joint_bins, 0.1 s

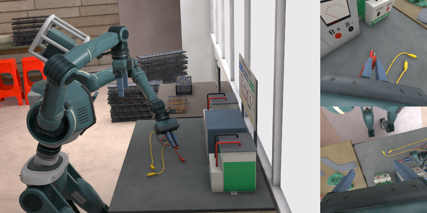R joints 154 36 -111 103 -37 100 -119, 321 -146 1215, 0 0 -100, 0 100 0, 110. L joints 104 48 -129 111 -98 16 9, 493 112 869, 38 -59 -71, -84 -55 0, 11. Torso joints 348. Base. Camera 571 -1661 1638, -7 95 -31, 100 6 -6

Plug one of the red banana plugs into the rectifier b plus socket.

128 128 128 128 128 128 128 255 118 128 141 125 103 140 158 0 128 128 128 128
